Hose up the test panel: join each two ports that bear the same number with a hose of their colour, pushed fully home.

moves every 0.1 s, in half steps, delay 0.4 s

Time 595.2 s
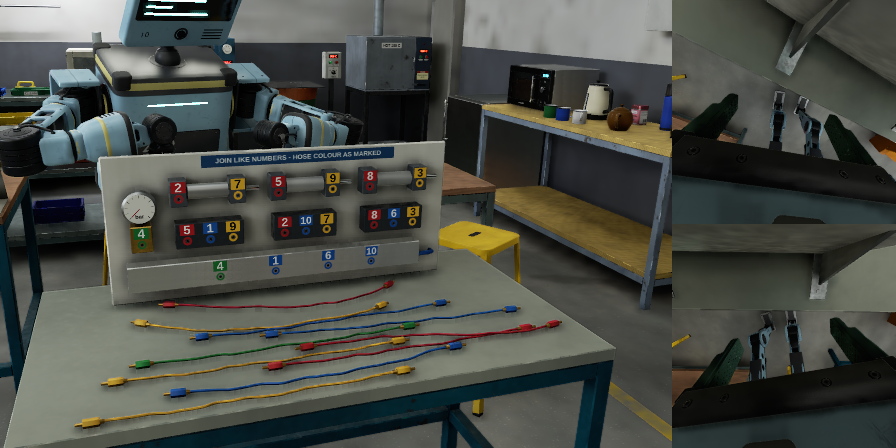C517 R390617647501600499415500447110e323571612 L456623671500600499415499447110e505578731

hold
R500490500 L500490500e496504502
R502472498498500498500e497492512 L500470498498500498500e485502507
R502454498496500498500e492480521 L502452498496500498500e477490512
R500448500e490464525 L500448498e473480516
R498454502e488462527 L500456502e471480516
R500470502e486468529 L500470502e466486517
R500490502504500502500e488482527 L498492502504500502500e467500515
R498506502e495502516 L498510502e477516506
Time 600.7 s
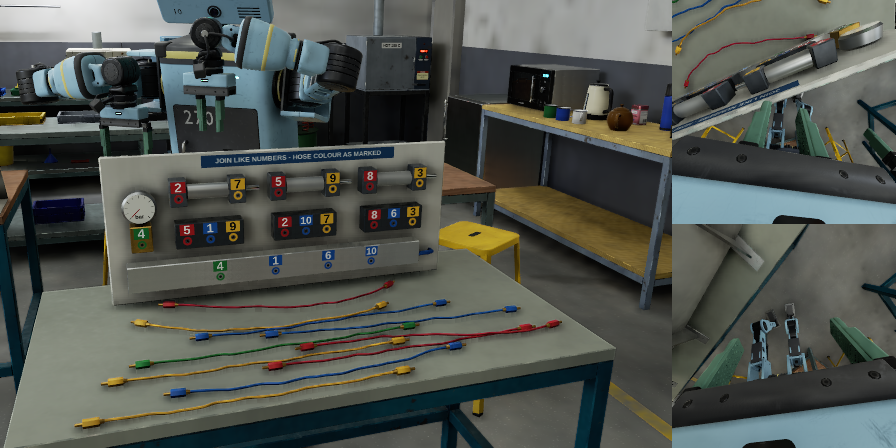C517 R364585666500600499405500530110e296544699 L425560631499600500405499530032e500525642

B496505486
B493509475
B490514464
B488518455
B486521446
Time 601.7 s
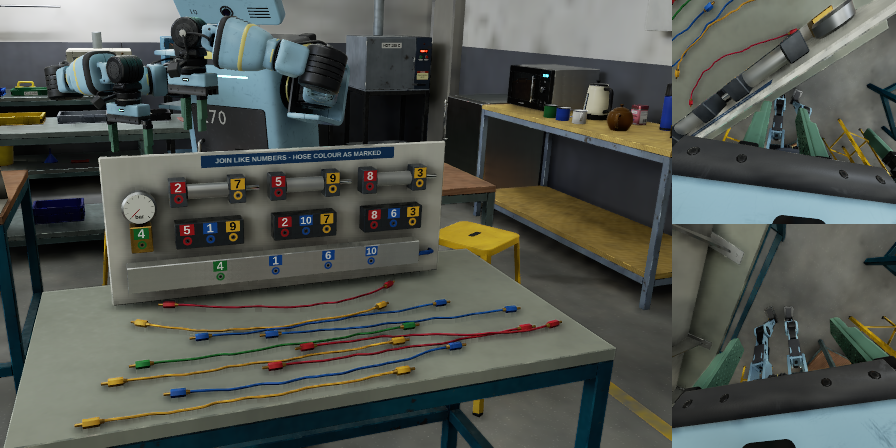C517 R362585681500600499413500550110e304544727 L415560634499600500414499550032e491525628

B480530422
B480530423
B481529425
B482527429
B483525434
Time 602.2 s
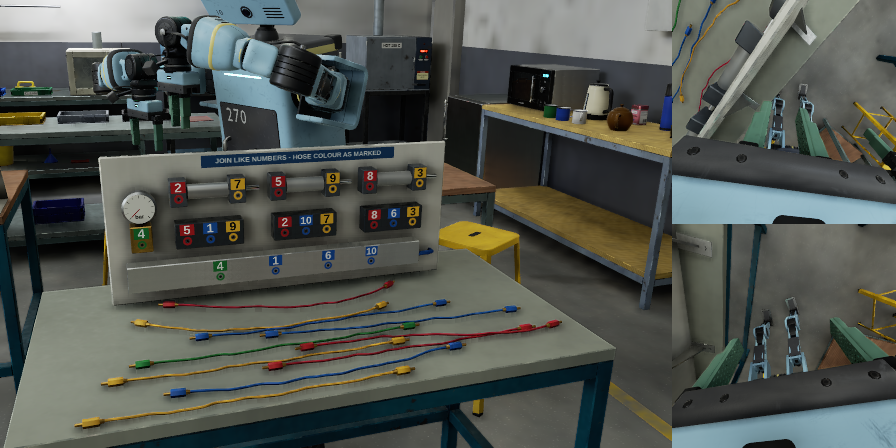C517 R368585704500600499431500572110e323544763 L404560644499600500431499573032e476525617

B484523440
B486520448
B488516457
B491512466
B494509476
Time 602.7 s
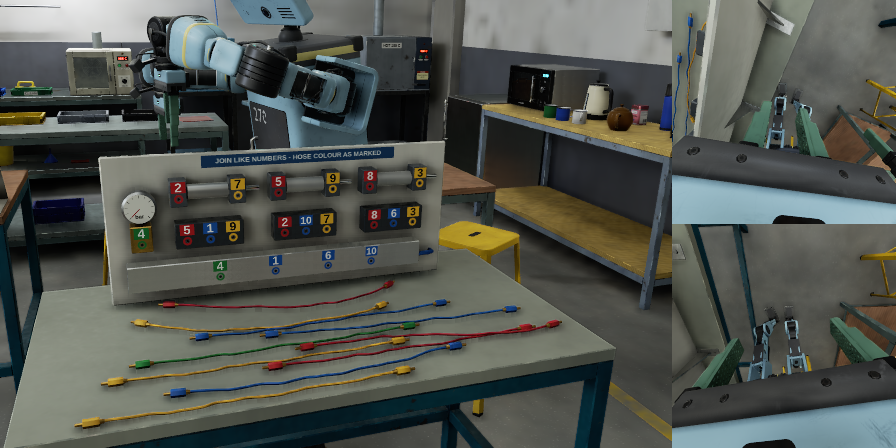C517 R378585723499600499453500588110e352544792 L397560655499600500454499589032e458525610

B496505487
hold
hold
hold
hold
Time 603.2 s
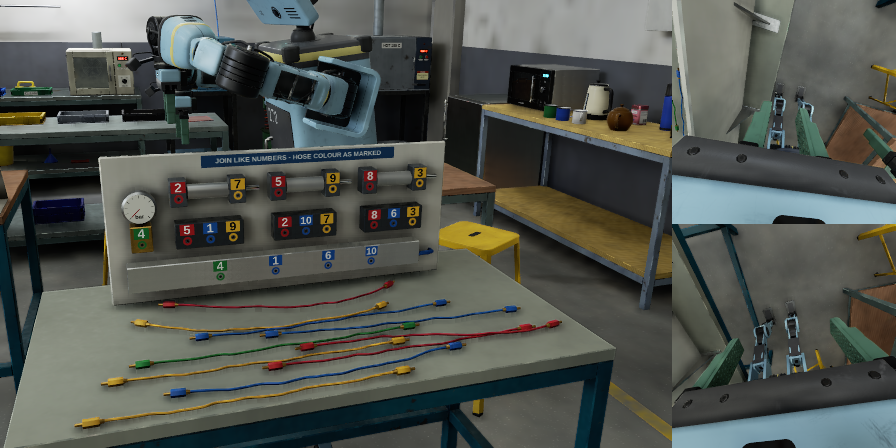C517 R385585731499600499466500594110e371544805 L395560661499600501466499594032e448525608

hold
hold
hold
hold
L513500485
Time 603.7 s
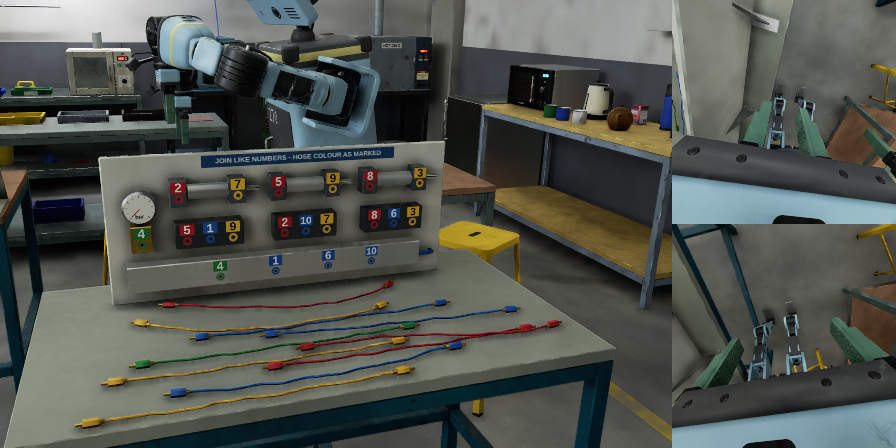C517 R385585731499600500466500594110e372544805 L395560661499600501466499594032e447525608

L529500466
L549498446
L560498433
L564500427
L567500425
L565500425
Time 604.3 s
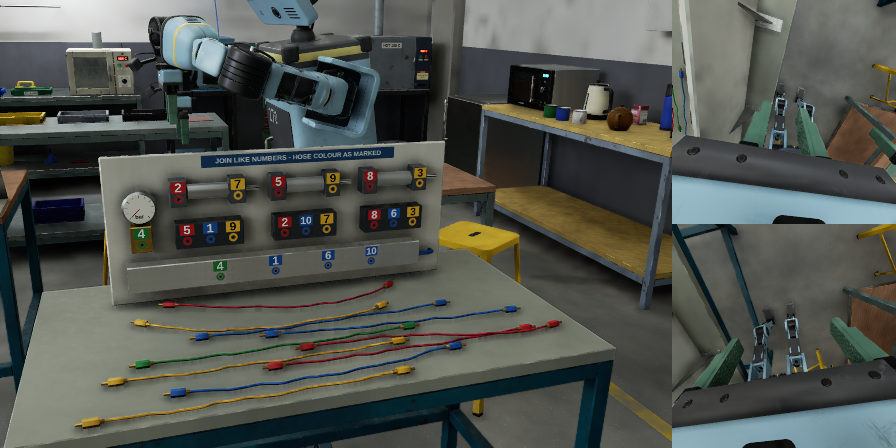C517 R385585731499600499466500594110e372544805 L398560658499600500466499594032e451525605

L564500427e589512471
L564500429e590512478
L566498427
L566498427
L564502427
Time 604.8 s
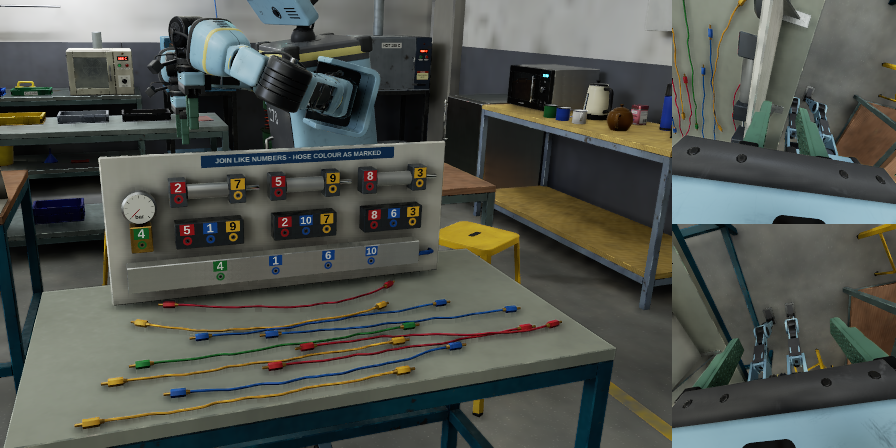C517 R385585731499600499466500594110e372544805 L415560638499600501466499594032e473530593

L564500427
L562498429
L551498442
L536500459
L518500479
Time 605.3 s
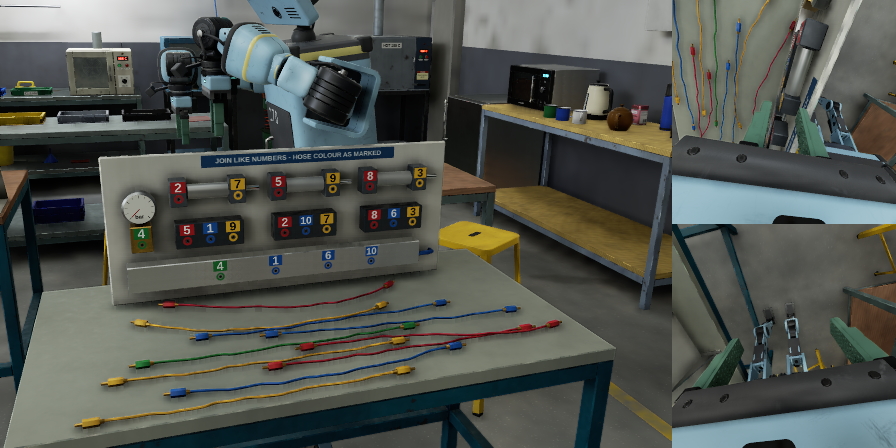C517 R385585731499600500466500594110e373544805 L433560618498600501466499594032e499535589

L504500494
hold
hold
hold
L498502500
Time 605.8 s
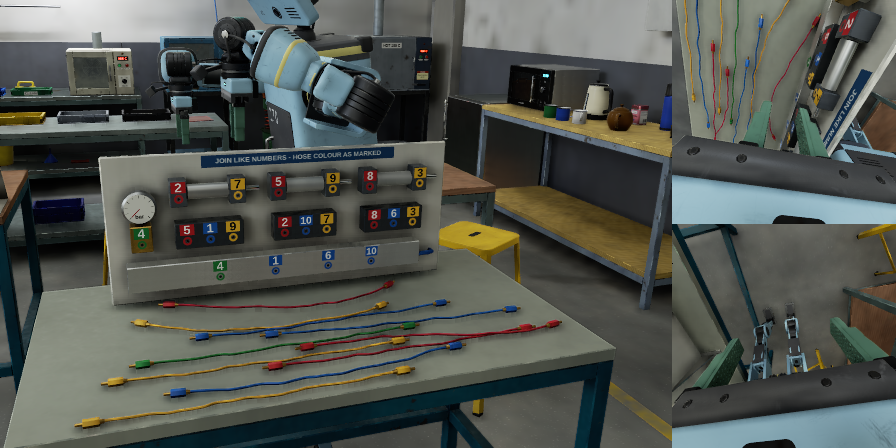C517 R385585731499600500466500594110e373544805 L445560604498600501466499594032e513539590

L494504497500498500500
L490508495500496504500
L485514493501494508500
L481518488501492510500
L477522484501490510500
L473524482501490512500
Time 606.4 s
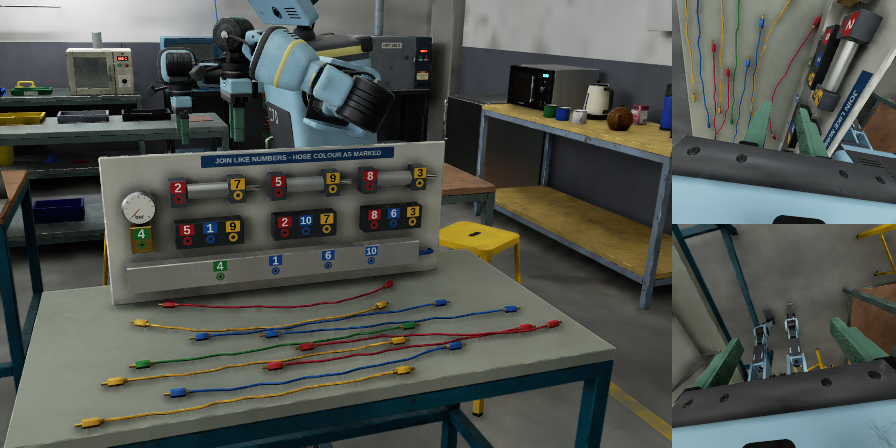C517 R385585731499600500466500594110e372544805 L444560604499600501466499594032e513539590

L468528477499488516500
L466532471498488518500
L467534467496486520500
L465534461494486522500
L464534455494486524500
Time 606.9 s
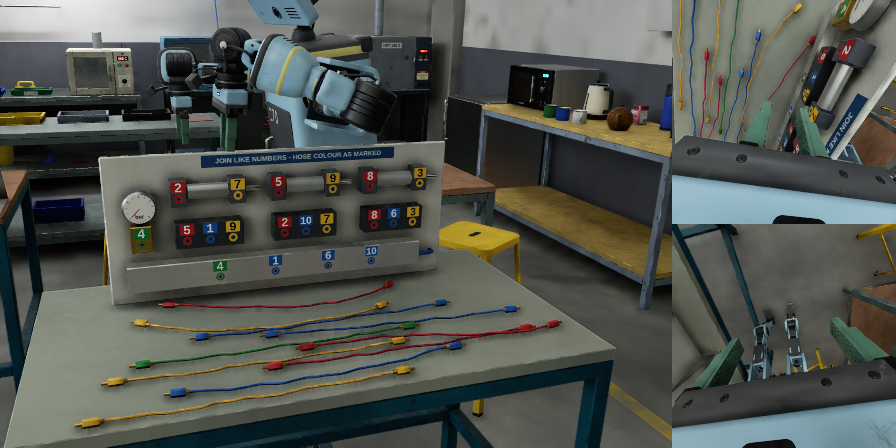C517 R385585731499600500466500594110e372544805 L439565601490599501459495591032e515540590

L466536449492486523500
L471536443488486525500
L475534440486488525500
Re500498500 L479532436484490525500e525496508
L482528434482492525500e525492510
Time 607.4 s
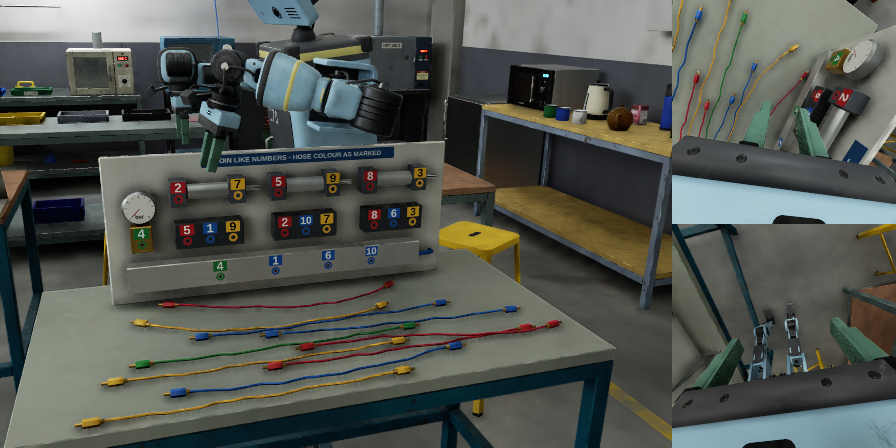C517 R385585731499600500466500594110e372544805 L429574591471596495449489585032e519542591

L486526431478494526500e527490510
L491522435478498526500e523486510
L495516441476502524500e523484510
L501512446474506522500e521480510
L502512456474512518500e519476510
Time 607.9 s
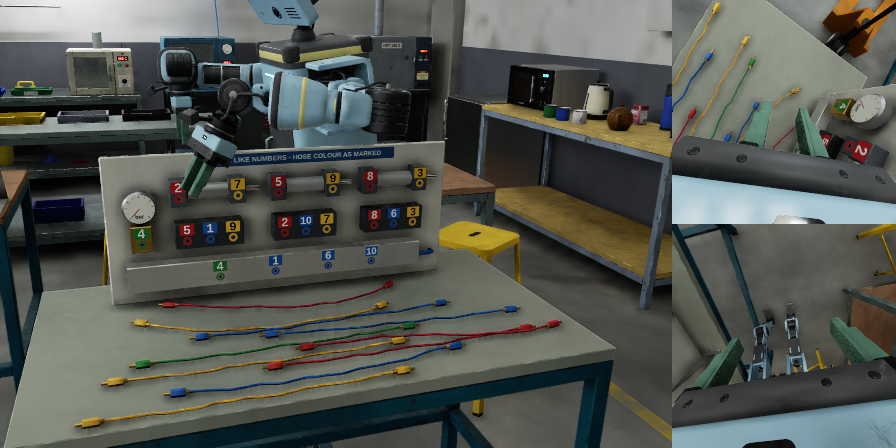C517 R385585731499600500466500594110e373544805 L422583574452585479442487581032e525542593

L505506464474516518500e515476509
L508508477475520516500e515476509
L509502487477524514500e513472509
L510506497477530508500e505470506
L511510509477534506500e501468506
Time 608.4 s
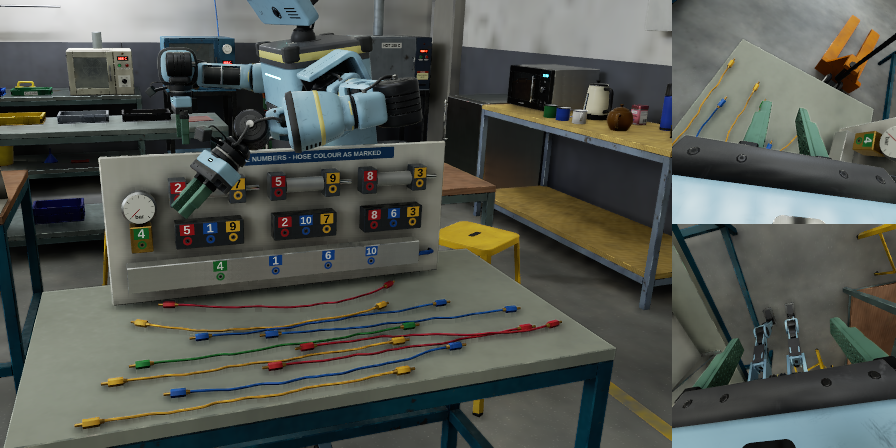C517 R385585731499600499466500594110e372544805 L421588558434566464448494585032e531538595

L512510521480538504500
L517514532482542500500
L521516540486542499500e494468505
L526522548490544495500e492472503
L532526553495544492500e488470503
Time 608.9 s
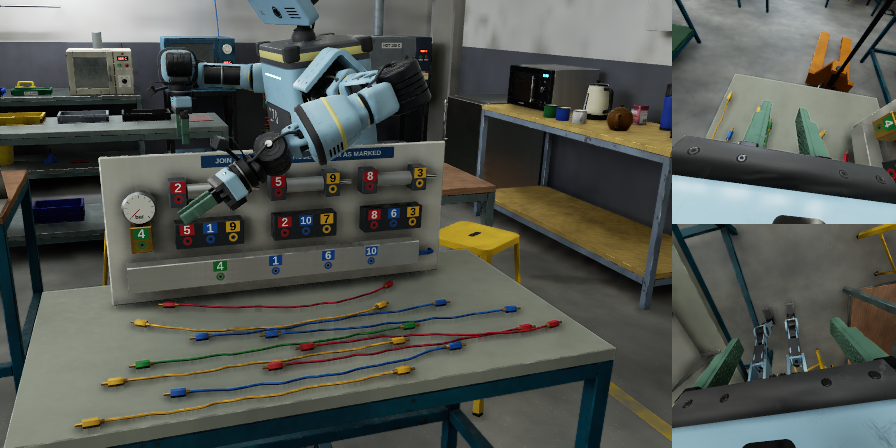C517 R385585731499600500466500594110e373544805 L423590555419550469470511595032e533530598

L537524555497544492500e484470503
L541530558501542490500e480474500
L545524558503540488500e482476500
L548520554505540486500e482476500
L550522550507536485500e478482498
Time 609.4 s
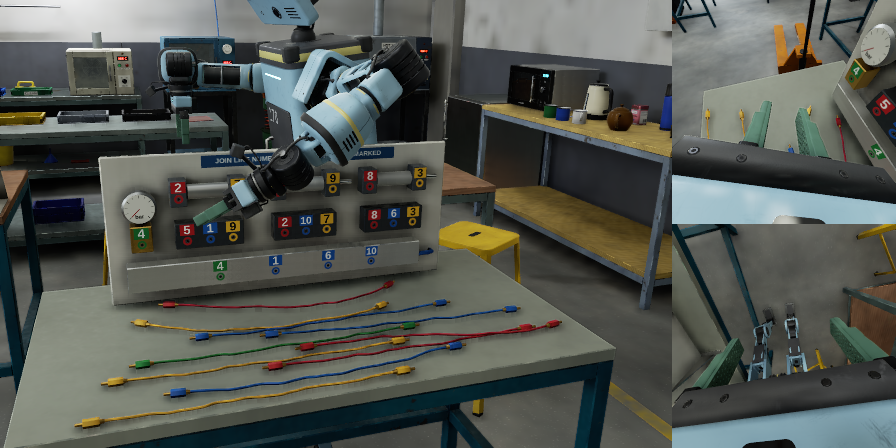C517 R385584731499600499466500594110e373543805 L430595567413550497510523597032e531521599

L550520546507532487500e480482500
L549514542509530487500
L545512538509528487500
L542508530507522489500
L538506525507518491500
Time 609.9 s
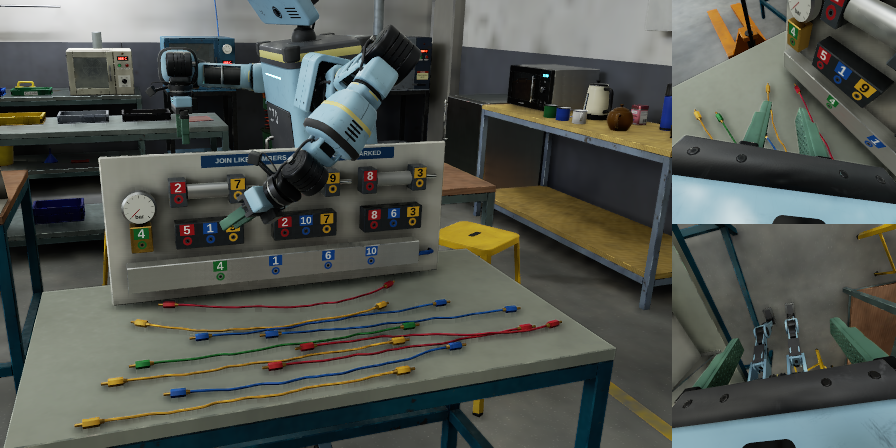C517 R385585731499600500466500594110e373544805 L442602582425559530548517586032e526515599

L530504521507516491500
L523502516507512493500
L515502511504508496500
L508502505502504498500
hold
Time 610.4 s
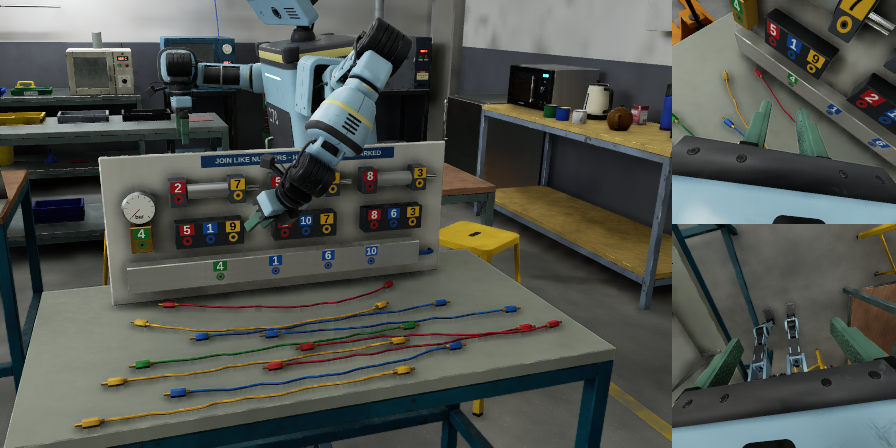C517 R385585731499600500466500594110e372544805 L454605592441564550568505573032e522511599

hold
L513508509500508500500
L530516521500518500500
L549524532500526500500
L561530541500534500500
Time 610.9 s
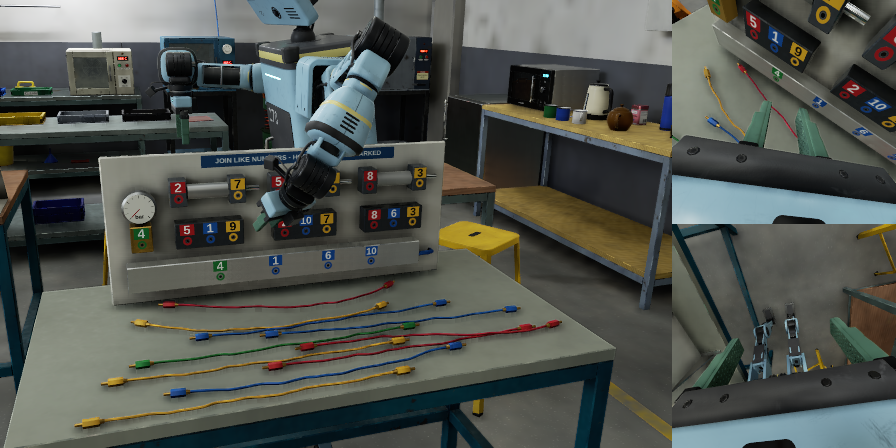C517 R385585731499600500466500594110e372544805 L458606594447564556573500568032e520511599

L567534544500538500500
L567536544500538500500
L567534544500538500500
L569534544500538500500
L567534544500538498500
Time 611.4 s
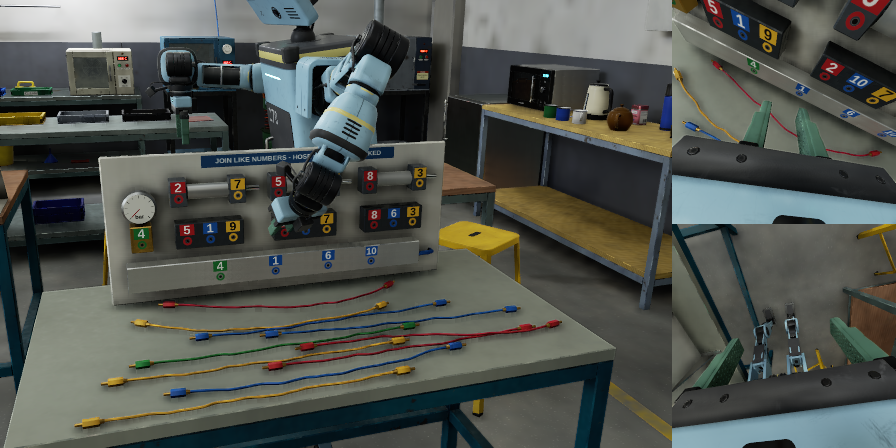C517 R385585731499600500466500594110e372544805 L468611601459564565585500553032e520513598

L567534544500538498500
L567534542500538500500
L569534544502538500496
L567534544500538500500
L565534542500538500500
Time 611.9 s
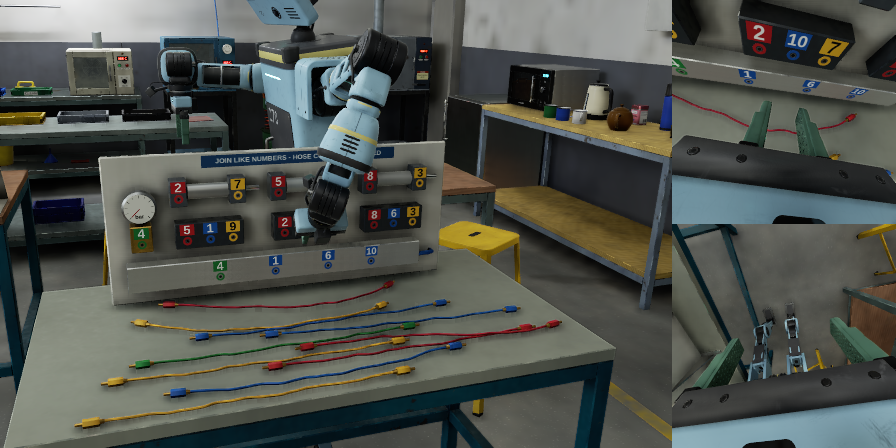C517 R385585731499600500466500594110e372544805 L486621613485565575598500520032e519517596

L565534542500536500500
L567534542500536500500
L567534542500538500500
L565534540500538500500
L557530535500532500500
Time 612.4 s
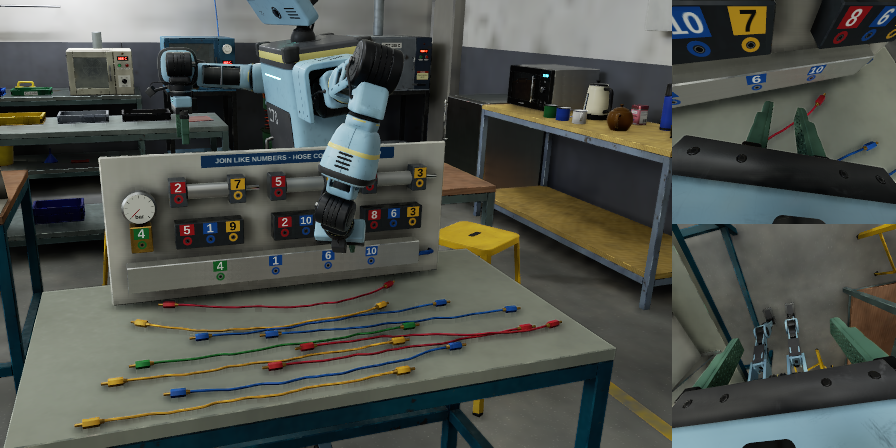C517 R385585731499600500466500594110e372544805 L505631625512564575599501483028e518522594

L548526530500526500500
L536520523498522500500
L525512516498516500500
L513506507500508500500
L504502502
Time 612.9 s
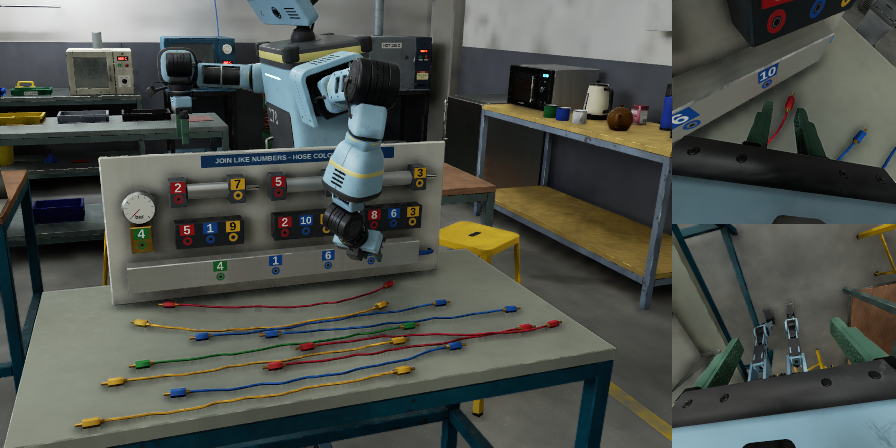C517 R385585731499600500466500594110e372544805 L523640636537564567587501451028e517529592

hold
hold
L504516504
L507534509500502500500
L511556513
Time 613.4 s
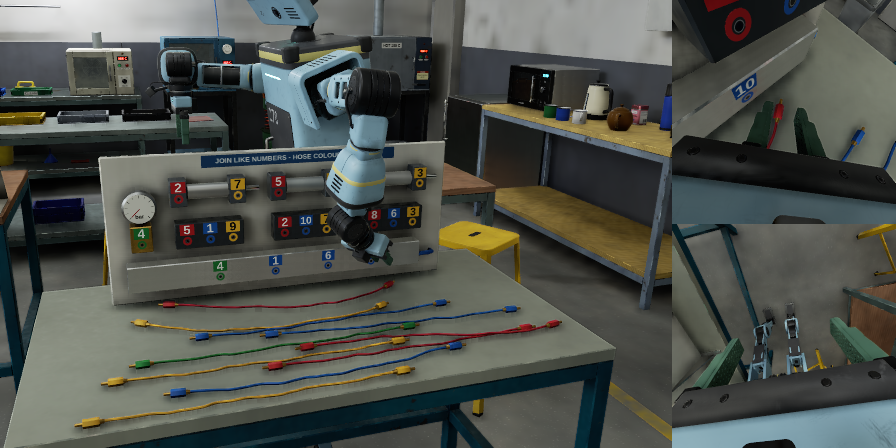C517 R385585731499600500466500594110e372544805 L529643640545565562581500441028e517533591

L513568513500504500500
L511558511
L504542504
L500526500
L500514500
